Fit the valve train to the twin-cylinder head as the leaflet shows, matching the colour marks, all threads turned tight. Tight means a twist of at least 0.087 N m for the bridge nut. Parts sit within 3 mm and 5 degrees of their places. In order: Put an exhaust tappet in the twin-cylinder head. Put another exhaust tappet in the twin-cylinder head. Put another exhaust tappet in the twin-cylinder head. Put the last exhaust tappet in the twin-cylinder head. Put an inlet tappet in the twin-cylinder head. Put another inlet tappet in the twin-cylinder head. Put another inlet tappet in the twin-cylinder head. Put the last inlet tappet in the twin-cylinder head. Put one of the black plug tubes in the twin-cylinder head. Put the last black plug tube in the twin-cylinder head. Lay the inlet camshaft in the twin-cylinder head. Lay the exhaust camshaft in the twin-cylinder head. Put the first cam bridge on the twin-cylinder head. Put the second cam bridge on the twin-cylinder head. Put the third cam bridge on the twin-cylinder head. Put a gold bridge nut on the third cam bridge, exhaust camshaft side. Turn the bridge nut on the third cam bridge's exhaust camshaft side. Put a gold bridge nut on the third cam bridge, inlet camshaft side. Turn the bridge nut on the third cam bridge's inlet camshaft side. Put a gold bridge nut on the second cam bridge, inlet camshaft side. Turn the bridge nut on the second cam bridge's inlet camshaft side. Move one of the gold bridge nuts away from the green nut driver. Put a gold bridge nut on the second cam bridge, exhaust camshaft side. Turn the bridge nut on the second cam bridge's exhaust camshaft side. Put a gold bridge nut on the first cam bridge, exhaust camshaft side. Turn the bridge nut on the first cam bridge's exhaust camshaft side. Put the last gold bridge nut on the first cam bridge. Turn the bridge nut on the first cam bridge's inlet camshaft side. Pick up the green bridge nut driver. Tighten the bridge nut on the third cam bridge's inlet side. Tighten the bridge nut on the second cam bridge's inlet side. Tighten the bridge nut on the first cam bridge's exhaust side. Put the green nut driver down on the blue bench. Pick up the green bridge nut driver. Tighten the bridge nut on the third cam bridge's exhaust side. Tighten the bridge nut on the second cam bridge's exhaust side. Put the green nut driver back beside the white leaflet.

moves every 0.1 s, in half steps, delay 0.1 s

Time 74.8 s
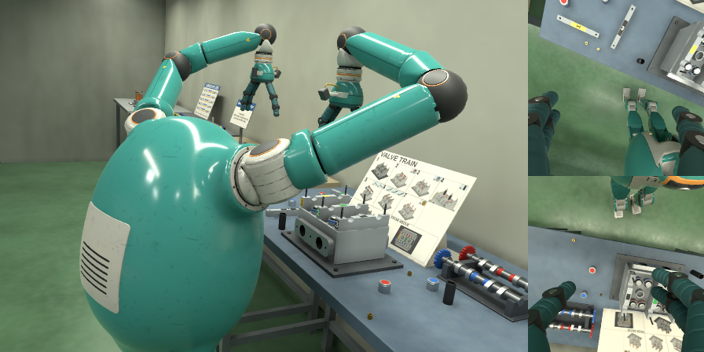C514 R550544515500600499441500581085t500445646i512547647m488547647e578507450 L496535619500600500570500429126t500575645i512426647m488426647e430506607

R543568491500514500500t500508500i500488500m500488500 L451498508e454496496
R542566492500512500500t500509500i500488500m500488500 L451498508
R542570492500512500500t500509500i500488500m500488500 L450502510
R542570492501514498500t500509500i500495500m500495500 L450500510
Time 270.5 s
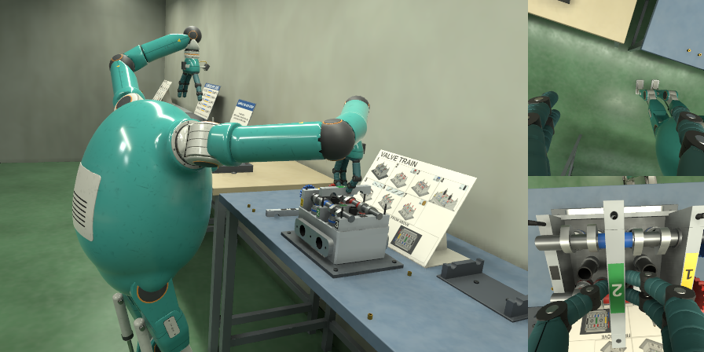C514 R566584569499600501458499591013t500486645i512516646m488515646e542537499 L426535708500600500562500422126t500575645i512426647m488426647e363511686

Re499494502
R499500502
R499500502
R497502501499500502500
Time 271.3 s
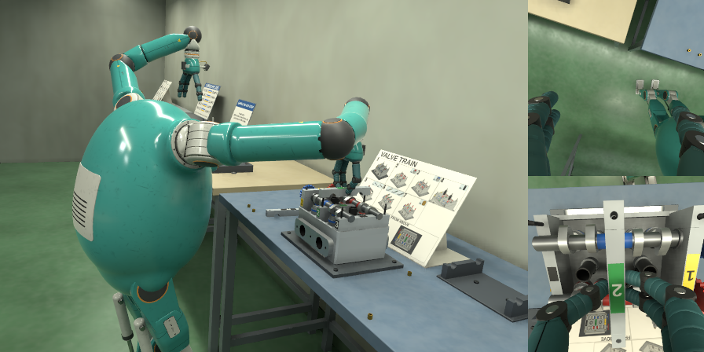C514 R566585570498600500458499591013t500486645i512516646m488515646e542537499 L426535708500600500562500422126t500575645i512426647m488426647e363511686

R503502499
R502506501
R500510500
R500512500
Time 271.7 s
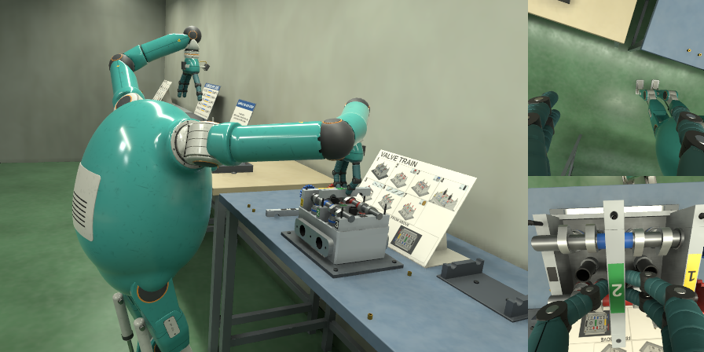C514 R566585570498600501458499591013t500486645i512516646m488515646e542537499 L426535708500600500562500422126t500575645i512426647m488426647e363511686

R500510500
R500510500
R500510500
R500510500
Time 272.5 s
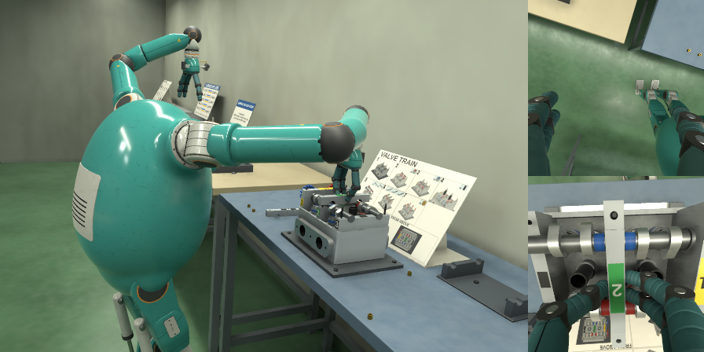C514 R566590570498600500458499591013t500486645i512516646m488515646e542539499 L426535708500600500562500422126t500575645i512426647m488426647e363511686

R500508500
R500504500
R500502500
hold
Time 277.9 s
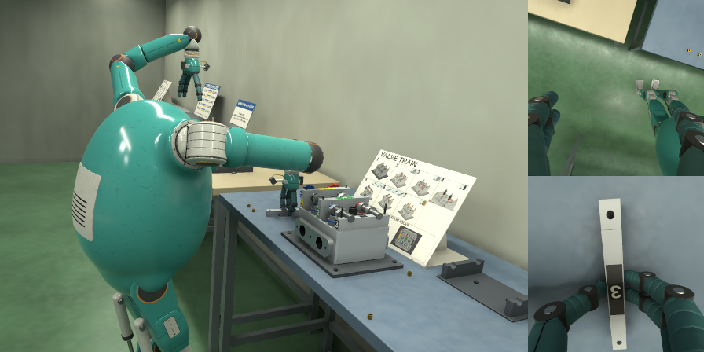C514 R530630644500600500469500595014t500484645i512515646m488515646e536563570 L426535708500600500562500422126t500575645i512426647m488426647e363511686

Rt500514494
hold
hold
R500482500
R501462498
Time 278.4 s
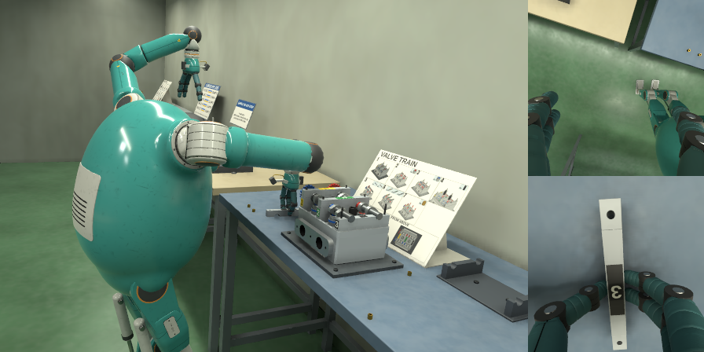C514 R529629644500600500469500595013t500485644i512514646m488515646e536563570 L426535708500600500562500422126t500575645i512426647m488426647e363511686

R502438495
R504424486
R510414474498498499500
R516412461
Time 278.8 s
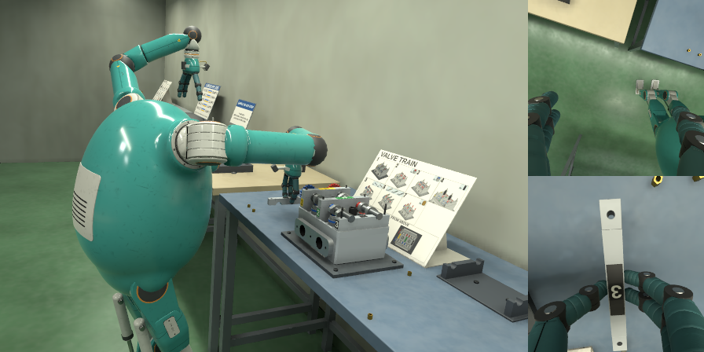C514 R530615642500600500469500595013t500485644i512514646m488515646e538557568 L426535708500600500562500422126t500575645i512426647m488426647e363511686

R523416449500498500500e524452452
R527424440499496502500e525454441
R531430433
R534438425500498500500
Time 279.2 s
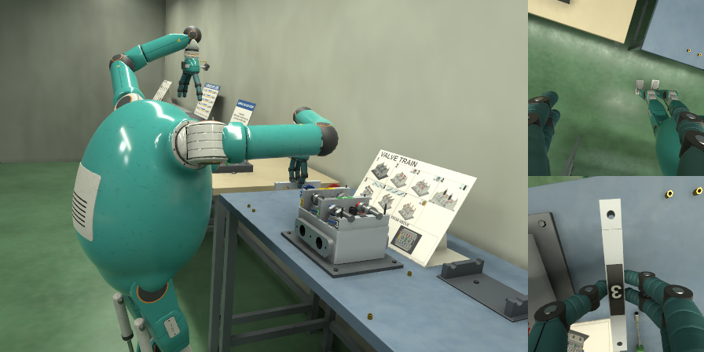C514 R536597630500600500467500594013t500485644i512514646m488515646e543547558 L426535707500600500562500422126t500575645i512426647m488426647e363511686

R535446424500498500500
R536450420
R538456416500498500500
R539460414500496500500
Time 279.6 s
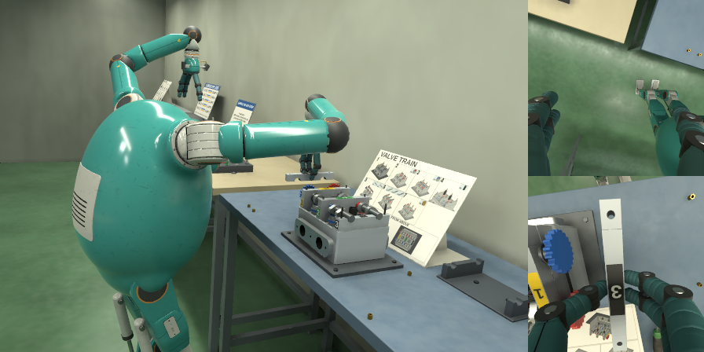C514 R544586613500600501466500594013t500485644i512514646m488515646e547541541 L426535708500600500562500422126t500575645i512426647m488426647e363511686

R539466414
R542470413497498501500e494478421
R542474412497498501500
R541474409500498500500
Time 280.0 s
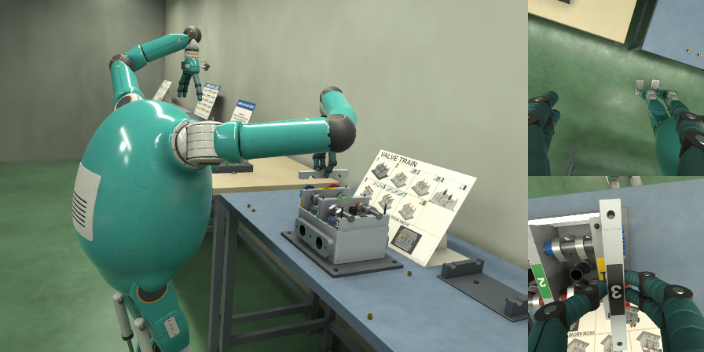C514 R554578594500600500464500593013t500485644i512514646m488515646e547537523 L426535708500600500562500422126t500575645i512426647m488426647e363511686

R540482408500496500500
R541484409
R542488412
R543490410500498500500
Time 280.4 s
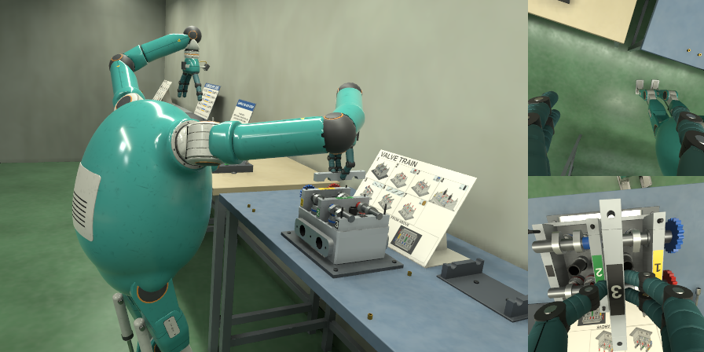C514 R564574571500600501462499592013t500485644i512514646m488515646e542534501 L426535707500600500562500422126t500575645i512426647m488426647e363511686

R542498407
R541506409498498499500
R536516420498498499500
R530526439
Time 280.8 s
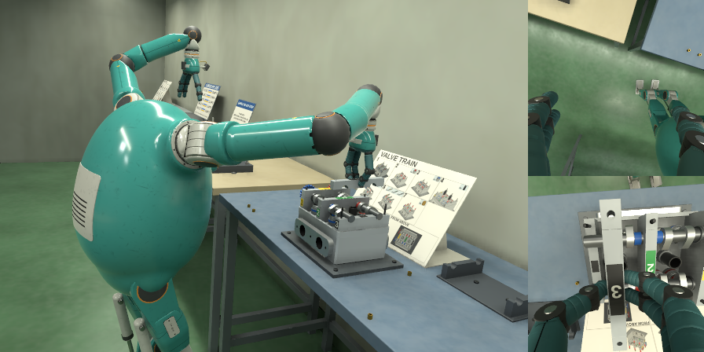C514 R572575554500600501460500592013t500485644i512514646m488515646e537533491 L426535707500600500562500422126t500575645i512426647m488426647e363511686

R518532464
R507530485
R502518496
hold
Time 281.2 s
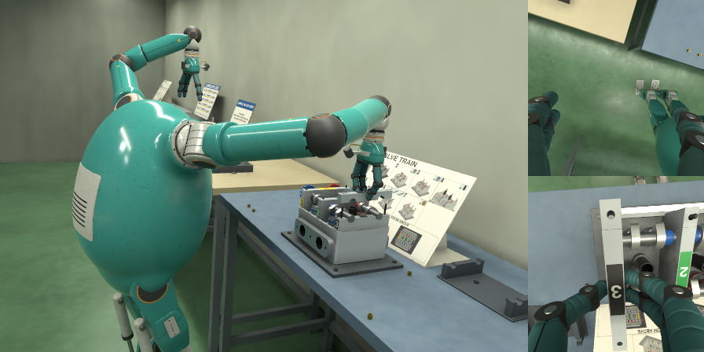C514 R576582547500600500460500592013t500485644i512514646m488515646e534533485 L426535707500600500562500422126t500575645i512426647m488426647e363511686

hold
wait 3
R499498502
hold
Rt500513495i500487495
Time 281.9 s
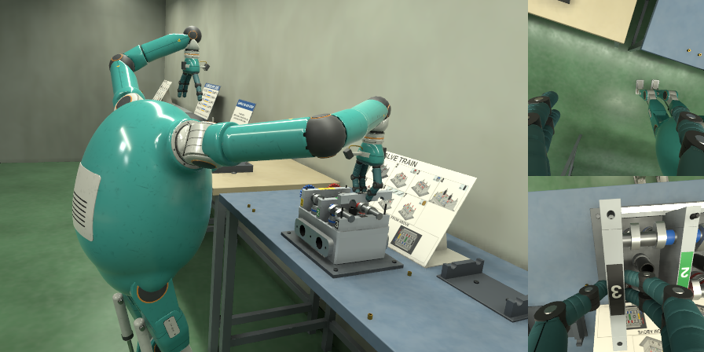C514 R576582547501600500460500592013t500485644i512514646m488515646e534533485 L426535707500600500562500422126t500575645i512426647m488426647e363511686

hold
hold
R500502500
R502506501501500503500
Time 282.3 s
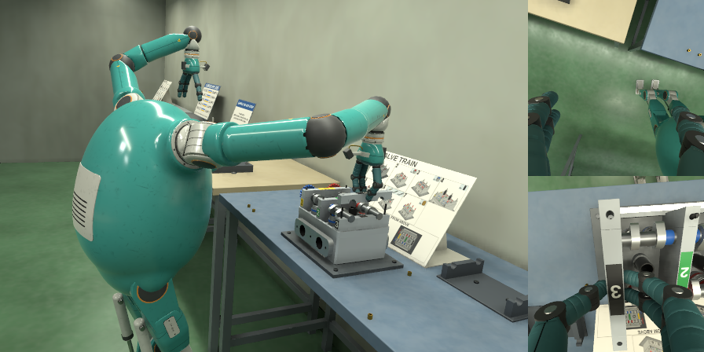C514 R576582547501600500460500592013t500484645i512514646m488514646e534533485 L426535707500600500562500422126t500575645i512426647m488426647e363511686

R503508499500500504500
R504510500
R503510499499500502500e501496503
R501508498
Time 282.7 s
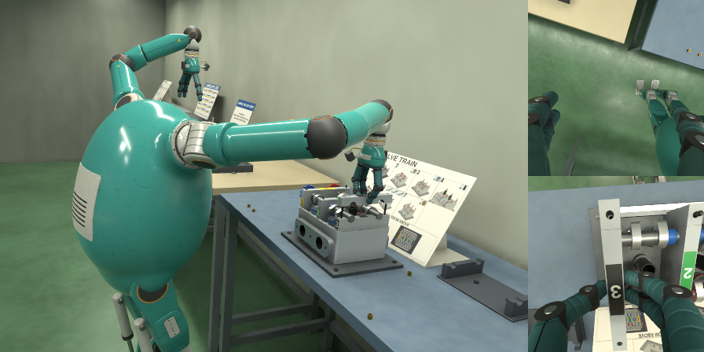C514 R576584547498600500460499592013t500484645i512514646m488514646e534534485 L426535707500600500562500422126t500575645i512426647m488426647e363511686

R503504499
hold
R501500503
R498500504
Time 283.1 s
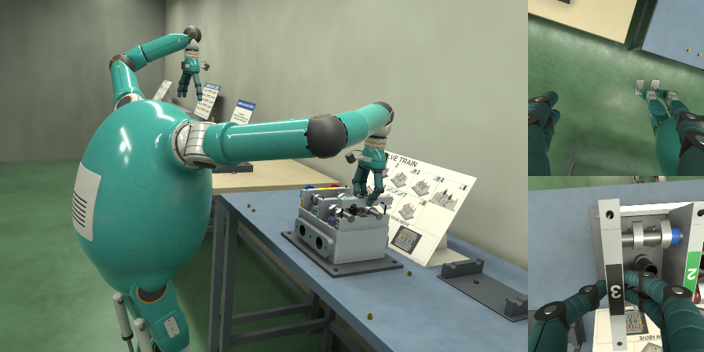C514 R577585547498600500460499592013t500484645i512514646m488514646e534534486 L426535707500600500562500422126t500575645i512426647m488426647e363511686

R497500501
hold
R498500499
R499500497
hold
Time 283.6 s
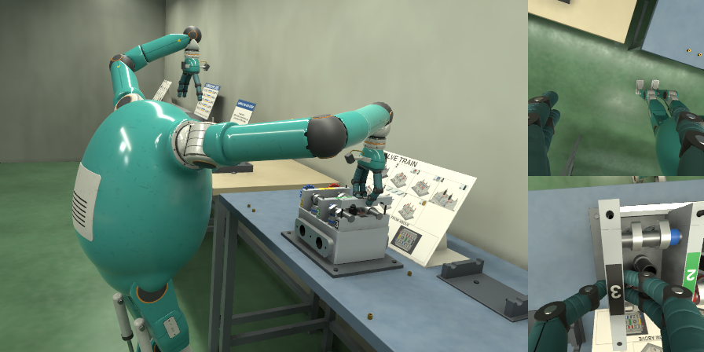C514 R576585547498600500460499592013t500484645i512514646m488514646e534534486 L426535707500600500562500422126t500575645i512426647m488426647e363511686

R501500498
R503504499
R502508501
R500510500
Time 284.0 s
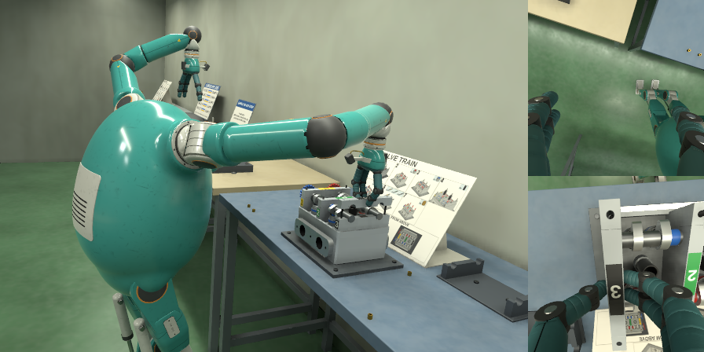C514 R576586547498600500460499592013t500484645i512514646m488514646e534534485 L426535708500600500562500422126t500575645i512426647m488426647e363511686

R500510500
R500510500
R500512500
R500510500
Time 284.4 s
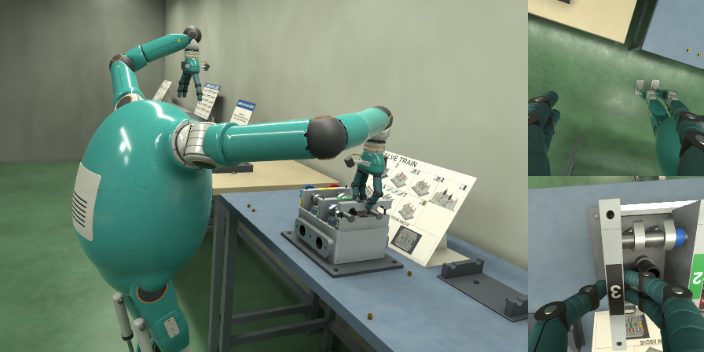C514 R576588547498600500460499592013t500484645i512514646m488514646e534535485 L426535708500600500562500422126t500575645i512426647m488426647e363511686

R500510500
R500510500
R500512500
R500510500
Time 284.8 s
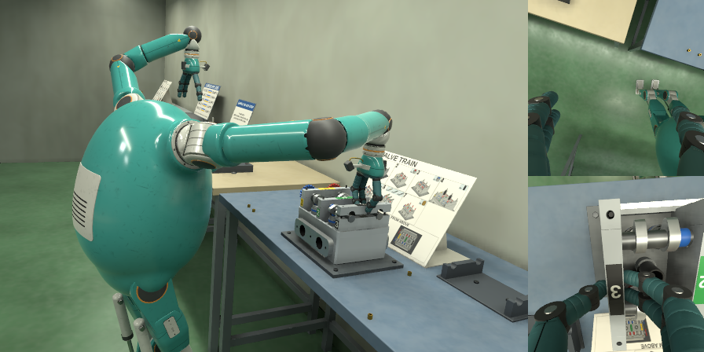C514 R576591547498600500460499592013t500484645i512514646m488514646e535535485 L426535707500600500562500422126t500575645i512426647m488426647e363511686

R500510500
R500508500
R500504500
hold
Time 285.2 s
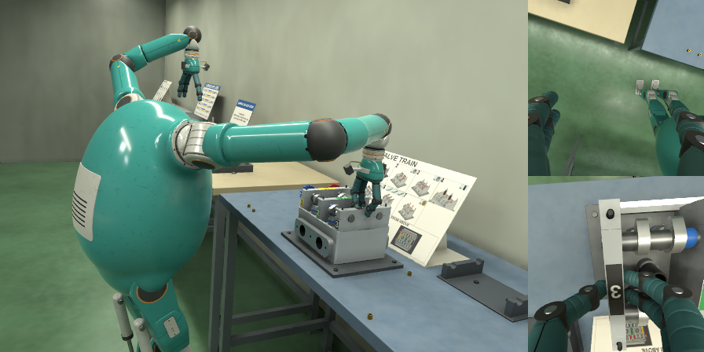C514 R576593547498600500460499592013t500484645i512514646m488514646e535536485 L426535707500600500562500422126t500575645i512426647m488426647e363511686

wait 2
R500500500500496500500t500511496i500490496m500491497
R500500500500494500500t500504499i500496499m500497499
R500500500500494500500t500499500i500501500m500501500
R500494500500496500500t500498500i500502500m500502500
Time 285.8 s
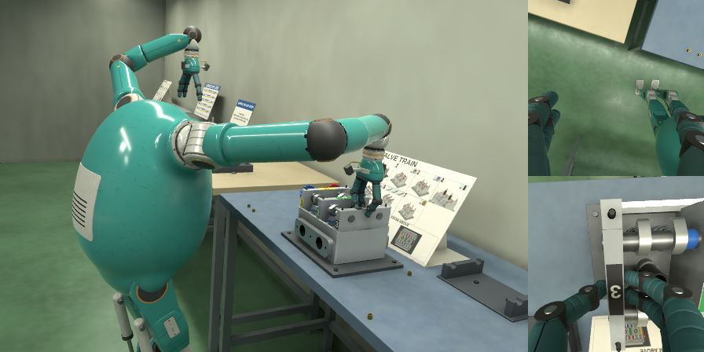C514 R576593547498600500458499591014t500484645i512514646m488514646e535536485 L426535708500600500562500422126t500575645i512426647m488426647e363511686

R500466500t500497500i500503500m500503500
R500438500t500496500i500504500m500504500
R500438500m500504500
R498452499i500504500m500504500
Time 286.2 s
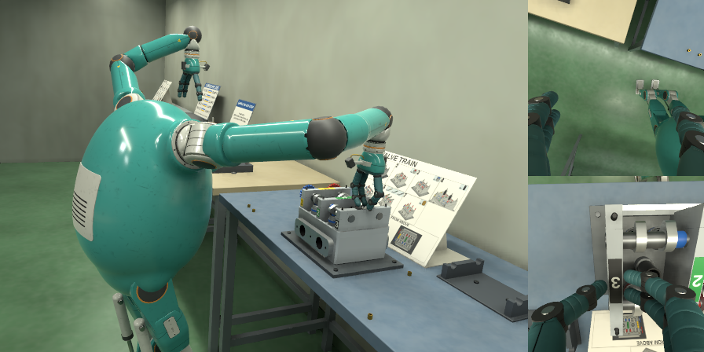C514 R576586547498600500456499590020t500481645i512518647m488517646e535534485 L426535707500600500562500422126t500575645i512426647m488426647e363511686

R500474500
Rt500499500
R500500500
hold
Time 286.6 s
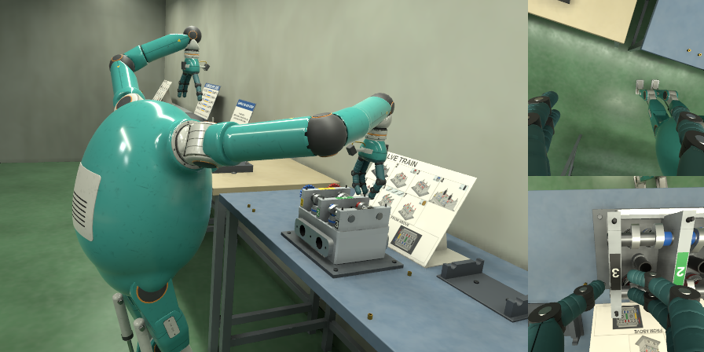C514 R576580547498600500456499590026t500478645i512521647m488521646e535533486 L426535708500600500562500422126t500575645i512426647m488426647e363511686

Rt500499500m500501500
Rt500492503i500508502m500508503
Rt500478505i500525504m500524504
Rt500462504i500539503m500541503
Rt500458498i500540498m500543498
Ri500530496m500530496
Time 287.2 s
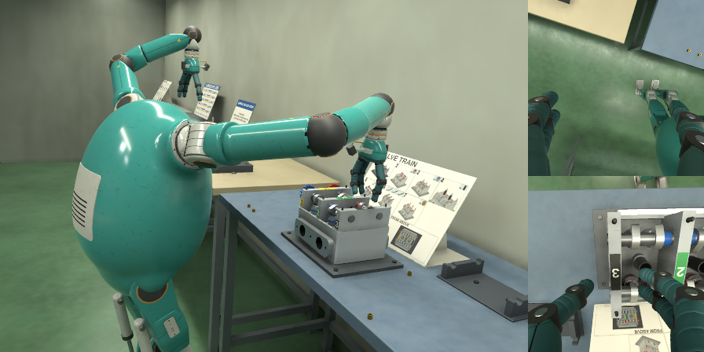C514 R576580547498600500456499590067t500458650i512542651m488542651e535533486 L426535707500600500562500422126t500575645i512426647m488426647e363511686

Rt500481495i500518496m500517496
Rt500490497
Ri500504499
Rt500498499
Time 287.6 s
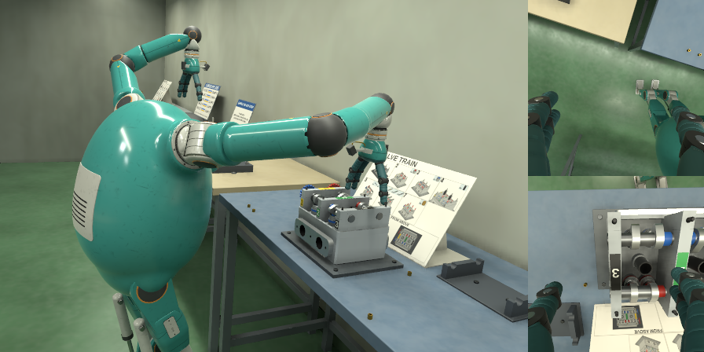C514 R576580547498600500456499590126t500426646i512572647m488573647e535533486 L426535707500600500562500422126t500575645i512426647m488426647e363511686

R501500498t500505500i500497500m500496500
R499498487500502500500t500513500i500489500m500488500
R497498472500506500500t500513500
R496506456500510500500t500511500i500490499m500490499
